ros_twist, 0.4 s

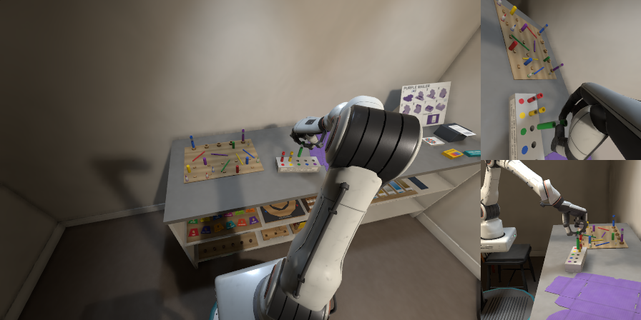R 626 -344 957, 19 -28 -94, 87 50 3, 2, tips 24 49 154, 26 80 156, 9 63 89, -14 60 80, -31 60 72. Base. Camera 21 135 1520, 70 -17 -69, -24 -97 0

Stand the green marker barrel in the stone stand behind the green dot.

twist: {linear: {x: -0.001, y: -0.003, z: -0.050}, angular: {x: 0.00, y: 0.00, z: 0.00}}
gripper: {position: 0.001}
thumb: {thumb_x: 0.000, thumb_y: 0.000, thumb_z: 0.000}
index: {index_x: 0.000, index_y: 0.000, index_z: 0.000}
middle: {middle_x: 0.000, middle_y: 0.000, middle_z: 0.000}
ring: {ring_x: 0.000, ring_y: 0.000, ring_z: 0.000}
little: {little_x: 0.000, little_y: 0.000, little_z: 0.000}
cmd_vel: {linear: {x: 0.000, y: 0.000}, angular: {z: 0.000}}
